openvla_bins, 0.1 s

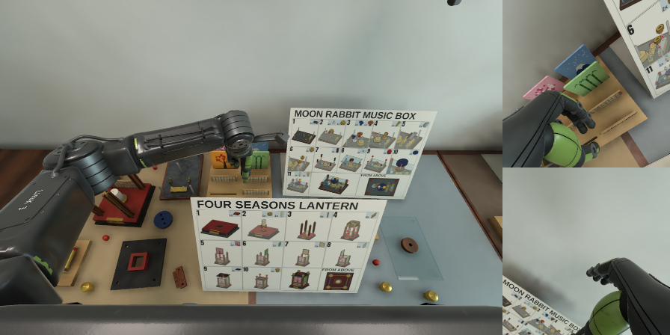R 290 -292 340, 0 58 82, 0 -82 58, 96, tips 15 -12 123, 21 106 124, 4 106 125, -13 107 122, -28 104 102. L -17 24 653, -1 83 56, 0 56 -83, 18, tips 15 -30 125, 24 -63 126, 7 -64 126, -10 -40 66, -21 -39 59. Base. Head 0 55. Camera 684, 0 -57 -82

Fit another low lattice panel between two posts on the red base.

128 128 128 128 128 128 255 128 128 128 128 128 128 128 128 128 128 128 128 128 128 128 138 134 134 129 128 128 49 128 128 128 128 128 128 128 128 128 128 128 128 128 128 128 128 128 128 128 128
